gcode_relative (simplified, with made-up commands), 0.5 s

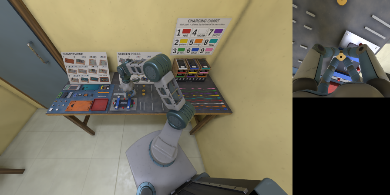R 550 21 69, 0 0 -100, -70 71 0, 20, tips 0 -19 156, 19 0 157, 0 20 157, -21 0 157. Base. Head -27 52. Camera 7 130 717, 55 -28 -79, -45 -89 0

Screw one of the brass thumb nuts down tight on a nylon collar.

G91 G1 X-1.2 Y-0.2 Z-0.6 A-0.5 B0.0 C-63.0 S4.6
M100 (thumb) 0.0 1.1 -0.3
M100 (index) -2.3 0.0 -2.3
M100 (middle) -1.0 -3.1 -2.1
M100 (ring) 3.2 0.0 -2.0
